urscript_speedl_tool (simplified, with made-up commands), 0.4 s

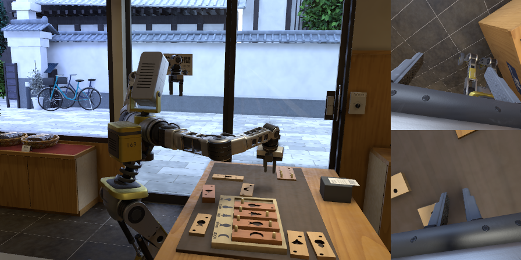R 347 465 1503, 12 92 36, 94 1 -33, 26. L -121 183 2176, 0 100 0, 55 0 -83, 110. Base. Camera 1403, 0 19 98, 100 -2 0

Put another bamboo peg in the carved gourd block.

right: speedl(in_tool([0.258, 0.053, 0.106, 0.00, -0.14, -0.01]), a=5)
right: rq_move(196)
left: speedl(in_tool([0.000, 0.000, 0.000, 0.00, 0.00, 0.00]), a=5)
left: rq_move(0)
set_base([0.000, 0.000, 0.000])
